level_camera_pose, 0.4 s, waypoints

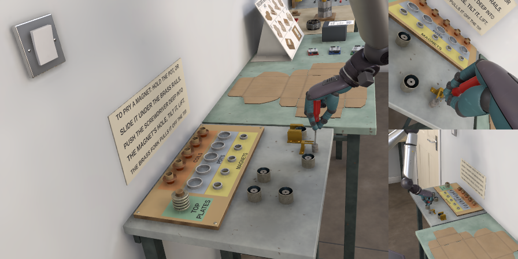R 253 482 904, -11 99 6, -93 -13 36, 0, tips 17 45 123, 25 53 125, 6 47 123, -10 43 56, -22 42 51. Base. Camera 554, -7 44 89, 99 15 0
R563620476489599506407487536000t500500500i500500500m500500500r500500500l500500500 B500500500

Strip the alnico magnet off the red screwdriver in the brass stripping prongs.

R563621476t500497500i500503500m500503500l501499501
